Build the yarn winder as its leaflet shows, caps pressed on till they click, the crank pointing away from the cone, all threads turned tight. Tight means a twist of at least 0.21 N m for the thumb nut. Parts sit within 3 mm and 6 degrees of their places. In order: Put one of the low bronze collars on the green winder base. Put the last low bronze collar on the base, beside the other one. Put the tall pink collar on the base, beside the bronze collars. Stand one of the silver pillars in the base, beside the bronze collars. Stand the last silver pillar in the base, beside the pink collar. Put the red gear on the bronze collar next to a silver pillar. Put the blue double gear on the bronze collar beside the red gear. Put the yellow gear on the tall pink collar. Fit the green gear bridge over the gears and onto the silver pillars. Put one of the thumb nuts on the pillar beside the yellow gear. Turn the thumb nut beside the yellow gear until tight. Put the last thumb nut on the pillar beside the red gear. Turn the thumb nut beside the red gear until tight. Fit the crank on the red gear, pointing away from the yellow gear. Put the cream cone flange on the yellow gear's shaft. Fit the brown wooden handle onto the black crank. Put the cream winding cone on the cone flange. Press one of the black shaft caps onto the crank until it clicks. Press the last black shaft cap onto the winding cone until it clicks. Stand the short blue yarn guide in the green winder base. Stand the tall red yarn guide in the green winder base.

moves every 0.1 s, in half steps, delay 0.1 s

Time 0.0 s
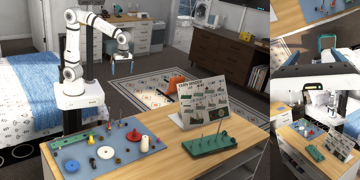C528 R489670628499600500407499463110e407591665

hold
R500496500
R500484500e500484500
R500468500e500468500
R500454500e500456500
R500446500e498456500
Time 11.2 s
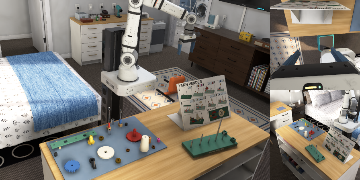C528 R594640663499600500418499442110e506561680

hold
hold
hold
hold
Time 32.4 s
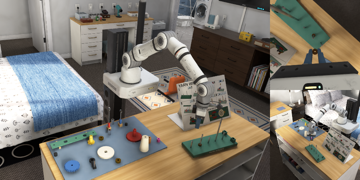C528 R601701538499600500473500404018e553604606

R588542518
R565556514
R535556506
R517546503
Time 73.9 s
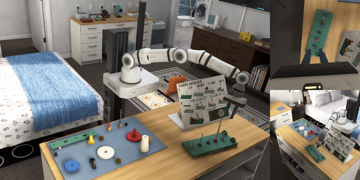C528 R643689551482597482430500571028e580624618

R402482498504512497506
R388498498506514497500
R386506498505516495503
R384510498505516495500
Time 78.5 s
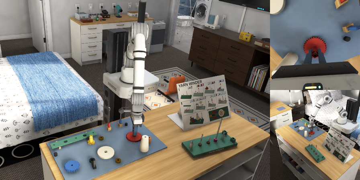C528 R515728550499600501481499598019e511592600

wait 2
R500490500
R500478500
R500462500
R504450501
R516430497500502500500
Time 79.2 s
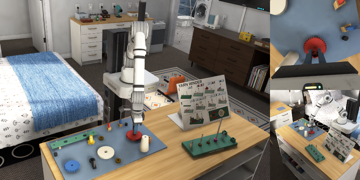C528 R515724550499600501481499598019e511590603

R530414495500504500500
R553410491500506500500
R571420490500508500500
R591438487500510500500
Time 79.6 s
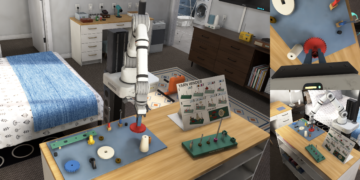C528 R520709549499600500483500599019e513583611

R601452486500512498500
R607468485500512498500
R609476482500512498500
R611484482500512500500
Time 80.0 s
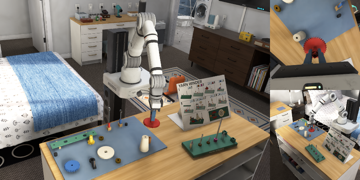C528 R540698546499600500491500600019e521581615

R611490484500510500500
R611496484500510500500
R611500484500512498500
R611504484500512498500
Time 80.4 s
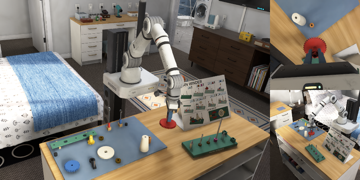C528 R562696542499600500499500600019e532586613

R611508484500510498500
R613512484500510498500
R611514484500512498500
R605516485500510500500
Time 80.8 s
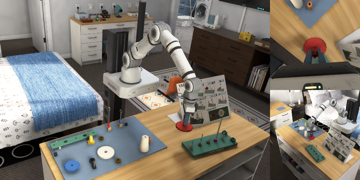C528 R584697539499600500507500600019e544595609

R595516487500508500500
R575514490
R553510491498504498500
R532504495
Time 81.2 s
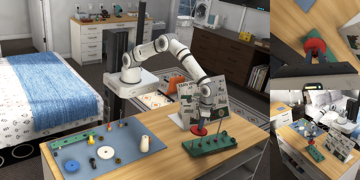C528 R604701536499600501513499599019e555607605

R518502497
hold
hold
hold
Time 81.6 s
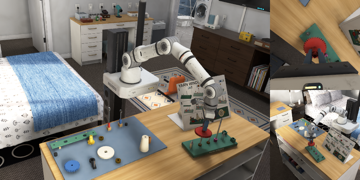C528 R608702535499600500514500599019e557610604

hold
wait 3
R501504504
R501510506
R501512506502498500500
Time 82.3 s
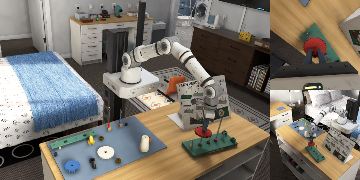C528 R608702535500600500514500599019e557610605

R500512502
R500512500
R500516500500500502500
R500528500
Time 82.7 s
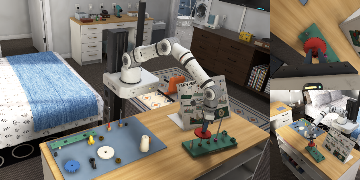C528 R608705536500600501513499599019e558611604

R500542500
R500554500
R498556502
R498552502
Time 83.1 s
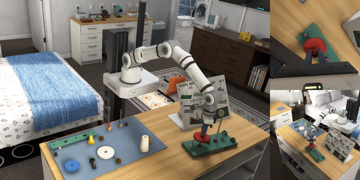C528 R608713535499600501513499599019e559615602

R500542500
R500528500
R500516500
hold
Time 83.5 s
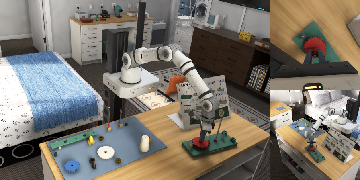C528 R608722536499600501513499599019e561619601

hold
R500502500500500500511
hold
hold
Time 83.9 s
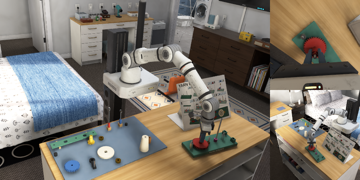C528 R608723535499600501513499599019e561620600

hold
R500496500
R498482502
R500468500
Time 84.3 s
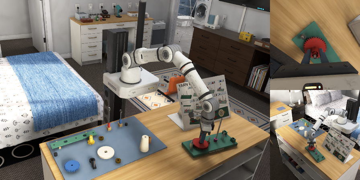C528 R608722535499600501513499599030e561620600

R500456500
R500452500
R494450499
R485452496500500500509
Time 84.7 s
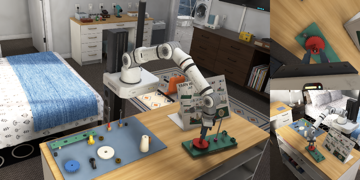C528 R608714535499600501513499599030e560616602

R460460488500498500500
R432472479500494500523
R404480469500486502500
R391486465501480504522
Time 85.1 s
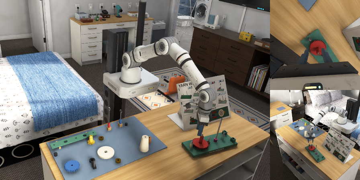C528 R599707533499600501510500600050e554610602

R385488464501474506500
R382490462499472506520
R380490463499472506500
R383490464499472506516
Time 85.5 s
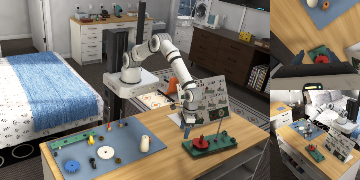C528 R576705525496600500492500600081e544605600

R382492462499470506500
R382494462499470506500
R382496462497472507500
R382496462497472507500
